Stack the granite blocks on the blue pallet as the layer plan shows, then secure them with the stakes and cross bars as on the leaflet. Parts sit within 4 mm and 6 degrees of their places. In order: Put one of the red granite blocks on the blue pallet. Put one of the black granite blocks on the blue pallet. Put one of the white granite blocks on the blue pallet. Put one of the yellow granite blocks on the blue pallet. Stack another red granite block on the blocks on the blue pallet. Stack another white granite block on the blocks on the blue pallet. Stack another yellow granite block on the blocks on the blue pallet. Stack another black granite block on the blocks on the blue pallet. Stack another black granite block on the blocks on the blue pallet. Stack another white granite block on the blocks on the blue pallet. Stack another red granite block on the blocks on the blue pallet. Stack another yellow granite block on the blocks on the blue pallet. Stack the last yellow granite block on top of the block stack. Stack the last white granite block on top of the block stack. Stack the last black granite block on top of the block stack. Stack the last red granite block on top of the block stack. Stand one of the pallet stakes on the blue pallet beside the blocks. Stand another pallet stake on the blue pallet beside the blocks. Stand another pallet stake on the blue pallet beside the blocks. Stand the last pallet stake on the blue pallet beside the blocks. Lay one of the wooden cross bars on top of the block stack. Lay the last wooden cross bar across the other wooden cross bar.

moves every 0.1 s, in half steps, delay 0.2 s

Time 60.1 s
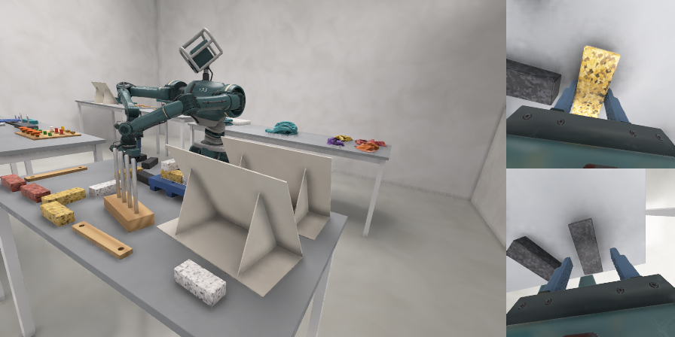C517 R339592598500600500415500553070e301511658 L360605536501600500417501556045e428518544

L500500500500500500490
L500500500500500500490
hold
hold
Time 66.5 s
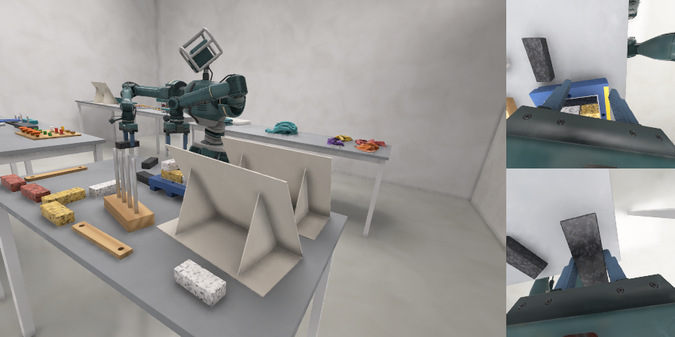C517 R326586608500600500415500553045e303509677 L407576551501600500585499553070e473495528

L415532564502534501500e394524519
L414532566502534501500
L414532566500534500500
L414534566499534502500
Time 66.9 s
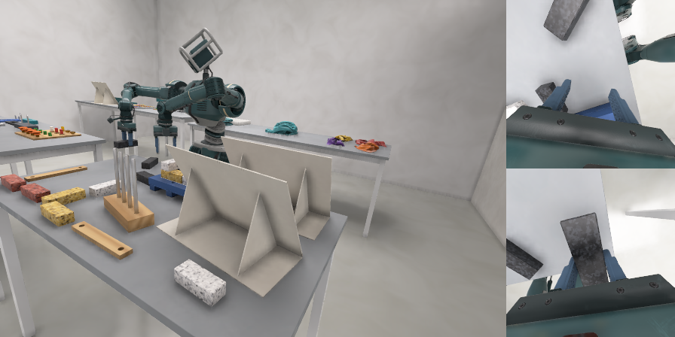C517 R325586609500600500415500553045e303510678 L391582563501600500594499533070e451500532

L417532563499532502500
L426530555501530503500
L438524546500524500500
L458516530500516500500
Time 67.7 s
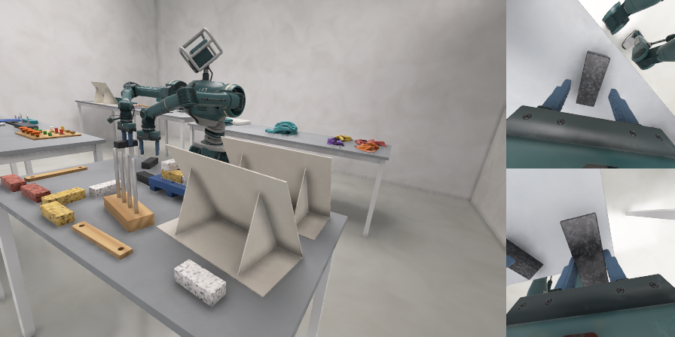C517 R325586609500600500415500553045e303510678 L365592583500600500600500499070e426510546

hold
L506510502499500502500
L509520503501500503500
L509534503
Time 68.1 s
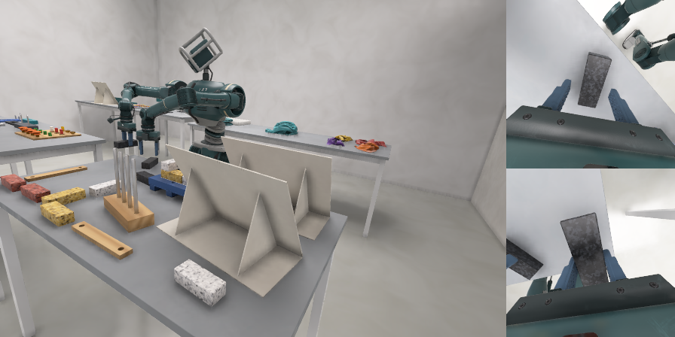C517 R325586609500600500415500553045e303510678 L365593583500600500600500499070e426511546

L504540499
L502542501
L500540500500500500460
L500530500500500500460
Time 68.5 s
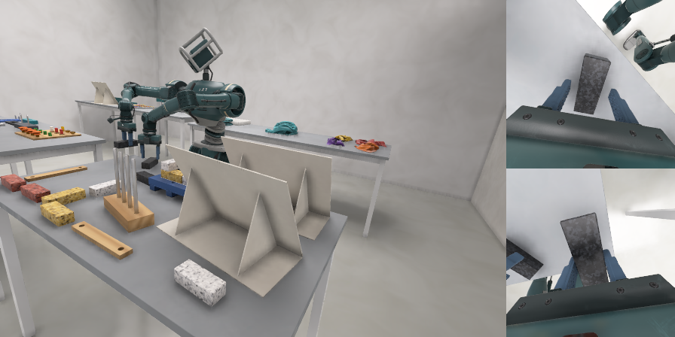C517 R325586609500600500415500553045e303510678 L367600583500600501600500499070e426515546

L500520500500500500460
L500510500500500500460
L500504500500500500460
L502502501500500500490
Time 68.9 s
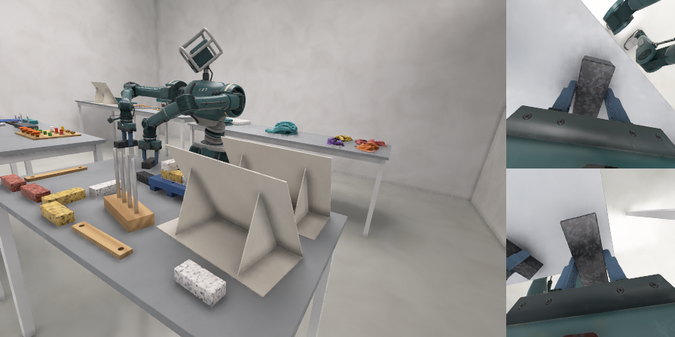C517 R325586609500600500415500553045e303510678 L366605583500600500600500498045e425518546

L502502501499500502490
L502502501500500500490
hold
hold
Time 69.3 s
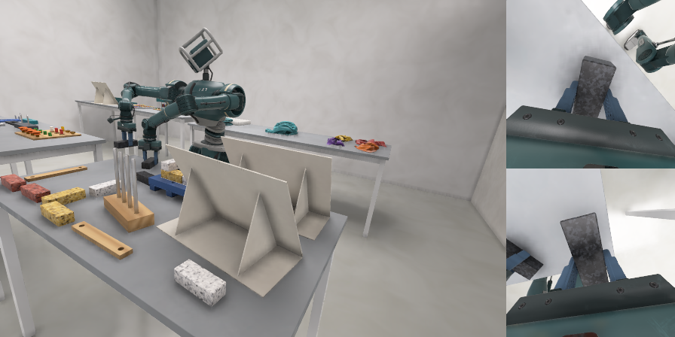C517 R325586609500600500415500553045e303510678 L366605583499600500600501498045e425518546

L500486500
L501466498
L501436498
L508416496500498500500
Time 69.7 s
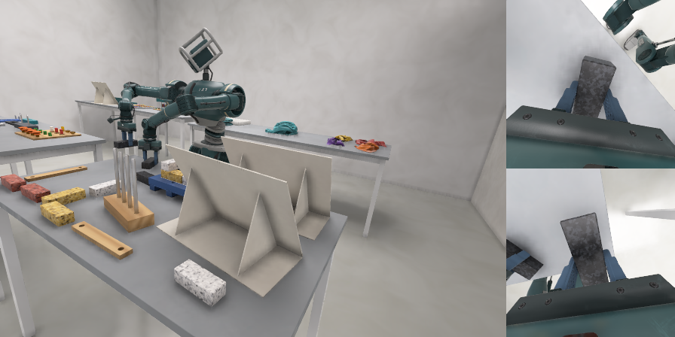C517 R325586609500600501415500553045e303510678 L366602583500600501600500498045e425517546

L522422486499490502500e524444481
L539438473500482500500
L561454458500472500500
L576458444500464500500
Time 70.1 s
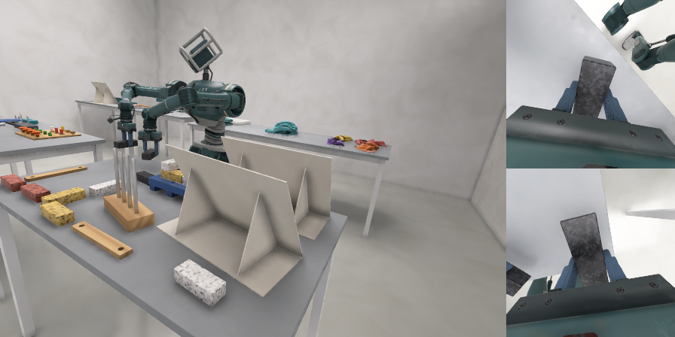C517 R325586609500600500415500553045e303510678 L371588580499600501600501505045e431506542

L587460439500460500500
L587460439500460500500
L587460439498460499500
L588460439499460497500e603468476
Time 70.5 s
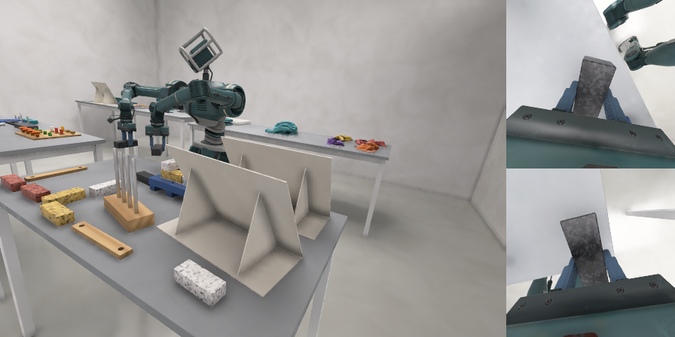C517 R325586609500600500415500553045e303510678 L387580568499600501595501532045e450499532

L588460439501460498500e609468485
L586462441500460500500e608474493
L578468446500464500500e600482498
L564474454501470498500e582490503
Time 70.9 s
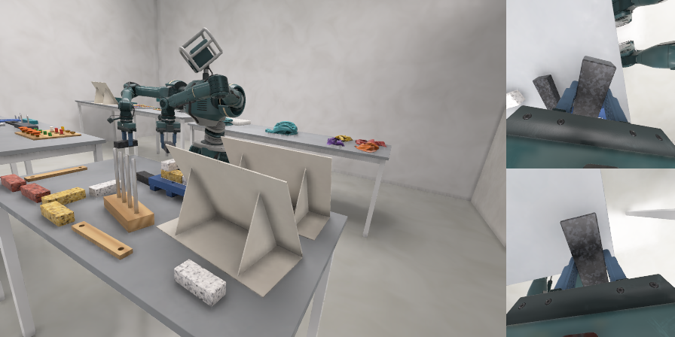C517 R325586609500600501415500553045e303510678 L403573557499600500584500554045e472493528

L545484467499480497500e556494504
L528490480498488499500e535498503
L513494492500494500500e514498503
hold
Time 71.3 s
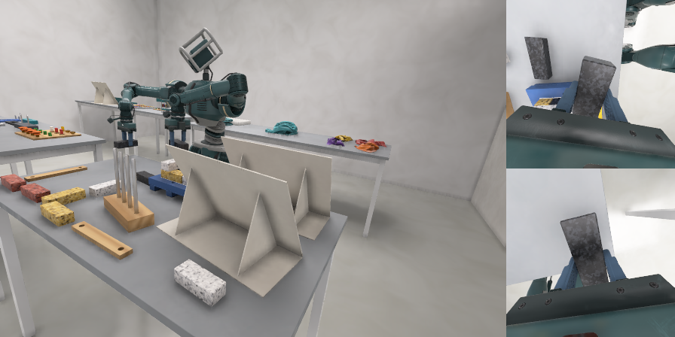C517 R325586609500600501415500553045e303510678 L415569549500600500572500570045e485492529

hold
hold
B503502505
B510509517
